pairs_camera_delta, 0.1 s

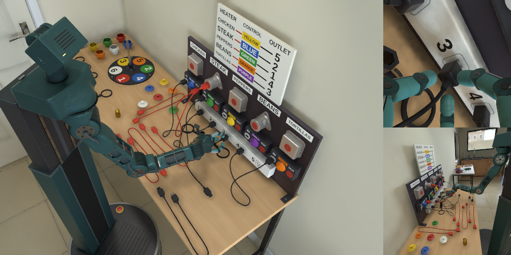R 143 63 1620, 75 -12 66, 67 13 -73, 30, tips 0 -24 153, 20 12 152, -20 11 152. Base. Camera 1308, 1 -68 -73

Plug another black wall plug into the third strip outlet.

position x=+0 y=+0 z=-1 grip=-9 thumb thumb_x=+0 thumb_y=+2 thumb_z=-1 index index_x=-3 index_y=-2 index_z=-1 middle middle_x=+3 middle_y=-2 middle_z=-1 | base forward=+0 left=+0 turn_left=+0.0
